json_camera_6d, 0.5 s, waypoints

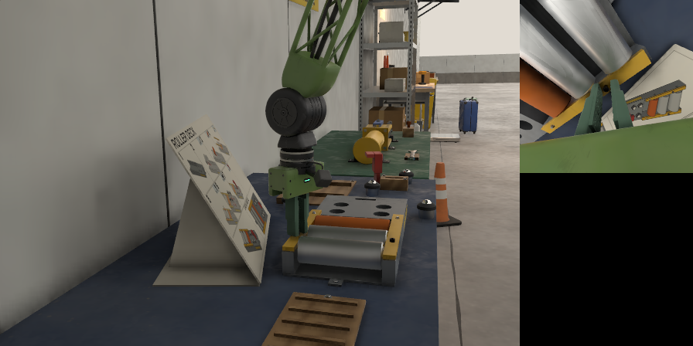R 73 121 1014, 2 98 21, -69 16 -70, 16. Base. Camera 384, -3 -98 -21
{"arm": {"position": [0.073, 0.121, 1.014], "rotation": [0.721, 0.126, -0.681, -0.692, 0.165, -0.703], "gripper": 0.016}, "base": [0.000, 0.000, 0.000]}

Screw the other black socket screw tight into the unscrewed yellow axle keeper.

{"arm": {"position": [0.072, 0.121, 1.014], "rotation": [0.998, -0.038, 0.040, 0.048, 0.207, -0.977], "gripper": 0.016}, "base": [0.000, 0.000, 0.000]}
